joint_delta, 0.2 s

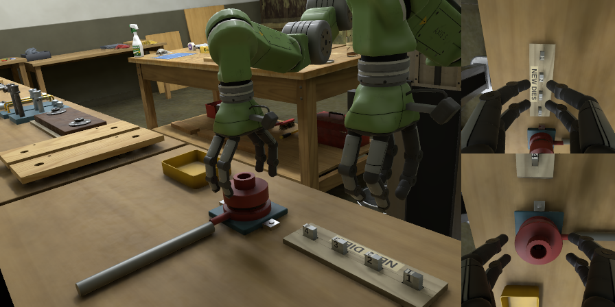R joints -23 5 53 47 130 134 146, 525 -12 79, 0 -1 -100, 99 12 0, 94, tips 18 -55 147, 18 55 146, -18 55 146, -18 -55 147. L joints 8 -17 78 52 121 147 -64, 488 258 128, 0 0 -100, 100 7 0, 24, tips 18 20 147, 18 -20 147, -18 -20 147, -18 20 146. Torso joints 783. Base. Camera 927 588 389, -50 -80 -34, -82 56 -10

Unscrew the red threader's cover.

R503508457514531460540471t500516500i500475500m500475500r500524500 L500499501500500500500501t500499500i500500500m500500500r500500500 B500500500
